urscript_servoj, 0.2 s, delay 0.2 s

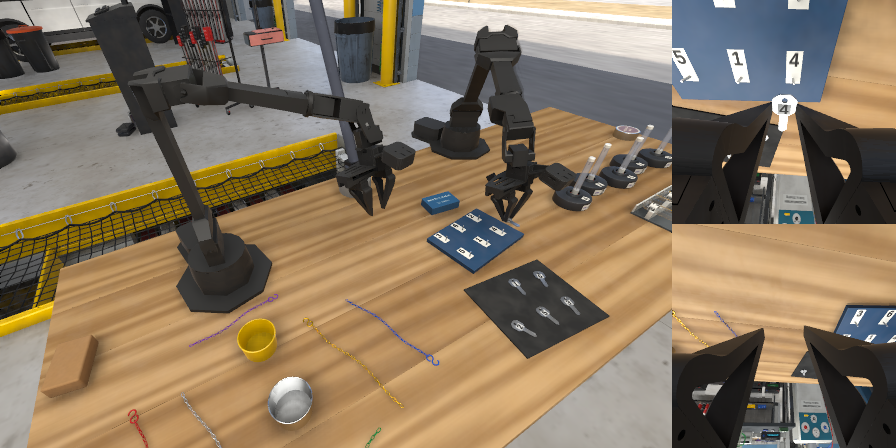R joints 68 -2 110 -18 67 75, 248 -160 144, 31 -1 -95, 0 100 -1, 36. L joints 48 29 78 -9 64 44, 426 104 78, 21 -3 -98, 12 99 0, 21. Camera 634 -574 566, -61 47 -64, 64 76 -5
servoj([1.1889, -0.0328, 1.9148, -0.3213, 1.1645, 1.3010]) # right
rq_move(116) # right
servoj([0.8403, 0.5028, 1.3570, -0.1559, 1.1235, 0.7765]) # left
rq_move(173) # left

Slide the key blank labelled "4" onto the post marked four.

rq_move(117) # right
servoj([0.8250, 0.5144, 1.3951, -0.1523, 1.0740, 0.7583]) # left
rq_move(192) # left
